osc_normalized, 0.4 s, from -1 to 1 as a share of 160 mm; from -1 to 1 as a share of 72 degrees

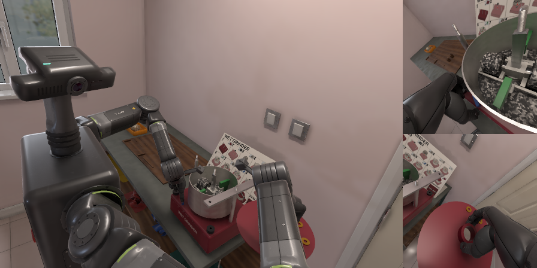R 425 -326 342, 0 0 -100, 100 1 0, 41, tips 15 17 125, 24 73 125, 7 74 125, -10 43 56, -22 42 51. L 387 85 151, 10 -13 -99, -53 -85 6, 29, tips 15 -17 124, 15 -77 125, 6 -44 74, -10 -40 66, -21 -39 59. Base. Camera -46 -549 812, 56 71 -43, 80 -59 8

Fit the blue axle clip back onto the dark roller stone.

[0.000, 0.000, 0.000, 0.000, 0.000, 0.000, 0.45, 0.000, 0.000, 0.000, 0.000, 0.000, 0.000, 0.000, 0.000, 0.000, 0.000, 0.000, 0.000, 0.000, 0.000, 0.000, 0.012, -0.009, -0.116, 0.000, 0.000, 0.000, 0.41, 0.000, 0.000, 0.000, 0.000, 0.000, 0.000, 0.000, 0.000, 0.000, 0.000, 0.000, 0.000, 0.000, 0.000, 0.000, 0.000, 0.000, 0.000]
